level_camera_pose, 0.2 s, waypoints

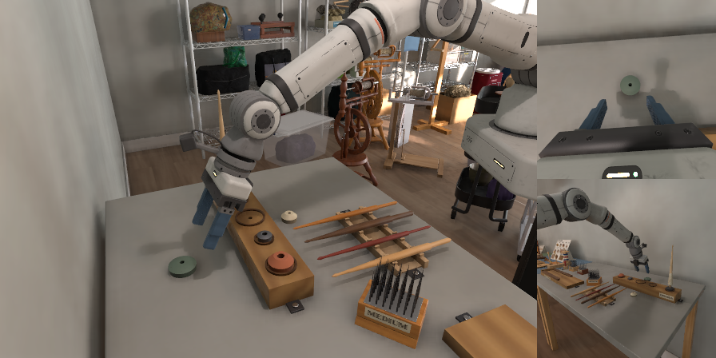R -124 377 546, -43 88 -18, -39 0 92, 71. Camera 1258, -1 45 89, 100 3 0
R469594387457588482461500592071

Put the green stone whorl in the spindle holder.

R460599385454587481461500592071
